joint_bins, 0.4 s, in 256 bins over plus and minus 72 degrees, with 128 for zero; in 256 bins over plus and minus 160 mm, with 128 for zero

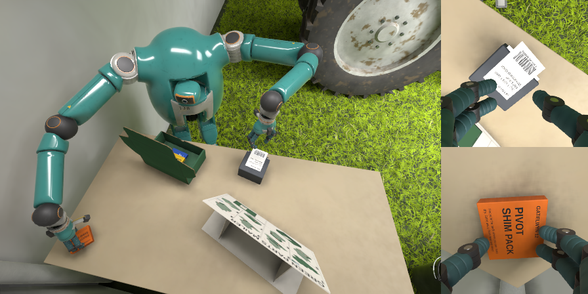R joints 59 69 -63 50 81 -68 -19, 512 -606 37, 7 -20 -98, 96 28 1, 53, tips 0 -37 146, 12 35 147, -12 32 148. L joints 87 70 -71 113 96 -87 -28, 419 221 202, 0 1 -100, 1 100 1, 39, tips 0 29 146, 12 -28 147, -12 -27 147. Torso joints 483. Base. Camera 834 -98 898, -53 18 -83, 32 95 0

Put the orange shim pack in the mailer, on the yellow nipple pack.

126 125 128 124 128 131 127 189 128 122 127 128 135 127 128 137 127 128 128 128 128 128 128 128 80 128 128 128 128 128 128 128 128 128 128 128 128 128
